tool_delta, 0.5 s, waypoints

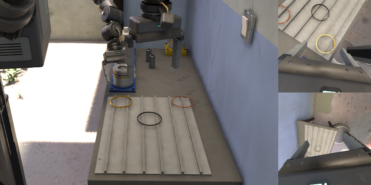R 40 291 671, 0 100 0, -90 0 -43, 110. L -70 584 1223, 21 83 -52, -92 0 -39, 110. Base. Camera 700, 1 47 88, 100 -2 0

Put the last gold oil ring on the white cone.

R500500500 L496514563497501506500 B500500500
